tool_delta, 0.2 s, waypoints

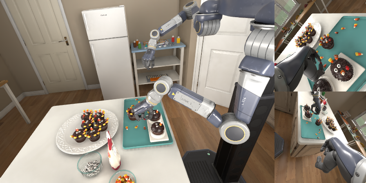R 56 427 1004, 0 100 0, -54 0 -84, 9, tips 18 30 107, 18 64 108, 6 43 74, -10 41 66, -22 39 60. L -15 521 577, 6 100 -4, 97 -7 -24, 0, tips 18 -34 106, 19 -55 108, 6 -44 68, -10 -41 61, -21 -40 55. Base. Camera 575, -5 52 86, 100 10 0

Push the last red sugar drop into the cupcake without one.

R501500500500500500501t500499500i500500501m500500500r500500500l500500500 L489547482502495505499t501498499i501503499m500500500r500500501l501500500 B500500500
